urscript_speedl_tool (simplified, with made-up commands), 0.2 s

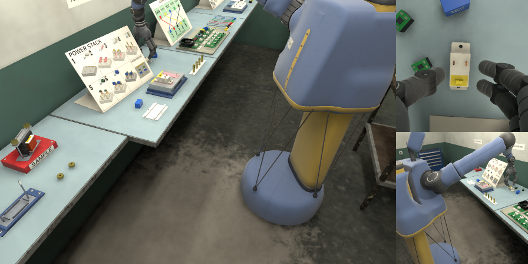R -300 692 1587, 6 99 11, 90 -1 -44, 45, tips 0 -34 177, 15 33 178, -15 33 178. Base. Camera 1579, 2 63 77, 100 -3 0

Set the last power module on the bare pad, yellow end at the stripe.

speedl(in_tool([-0.007, -0.005, 0.052, 0.00, 0.00, -0.02]), a=5)
rq_move(179)
set_thumb([0.000, 0.000, 0.000])
set_index([0.000, 0.000, 0.000])
set_middle([0.000, 0.000, 0.000])
set_base([0.000, 0.000, 0.00])
